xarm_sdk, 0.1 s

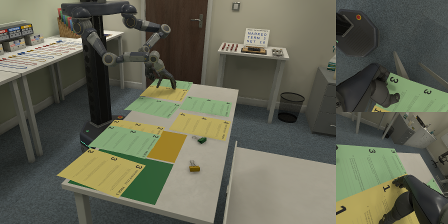R 587 94 782, -1 -15 -99, 49 86 -13, 96, tips 15 -12 123, 21 106 124, 4 106 125, -12 107 122, -28 104 102. L 404 201 772, 90 -2 -44, 44 -1 90, 25, tips 15 -19 125, 15 -74 126, 6 -44 74, -10 -40 66, -22 -39 60. Base. Camera 1792 -1234 1490, -59 67 -45, 74 67 3
right.set_servo_cartesian([587.5, 94.1, 782.0, -172.3, 4.0, 150.8])
right.set_gripper_position(850)
right.move_thumb(15.2, -12.3, 123.0)
right.move_index(20.8, 105.7, 124.2)
right.move_middle(3.8, 106.1, 125.2)
right.move_ring(-12.2, 106.9, 121.9)
right.move_little(-28.4, 104.3, 102.3)
left.set_servo_cartesian([403.6, 201.0, 772.0, 115.9, -0.3, 88.8])
left.set_gripper_position(220)
left.move_thumb(14.9, -19.2, 124.6)
left.move_index(15.1, -74.4, 125.6)
left.move_middle(6.4, -43.7, 74.2)
left.move_ring(-10.0, -40.2, 66.1)
left.move_little(-21.6, -39.2, 59.6)
base.move(0.0, 0.0, 0.0)

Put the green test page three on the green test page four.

right.set_servo_cartesian([586.7, 94.5, 780.7, -172.1, 4.0, 150.9])
right.move_thumb(15.1, -12.4, 123.1)
right.move_index(20.9, 105.5, 124.5)
right.move_middle(3.9, 106.9, 125.6)
right.move_little(-28.3, 104.3, 102.4)
left.set_servo_cartesian([408.7, 203.7, 793.5, 116.0, -0.2, 88.4])
left.set_gripper_position(218)
left.move_thumb(15.0, -18.8, 124.5)
left.move_middle(6.4, -44.1, 74.9)
left.move_ring(-10.0, -40.1, 65.9)
left.move_little(-21.6, -39.3, 59.7)
base.move(0.1, -0.1, 0.0)
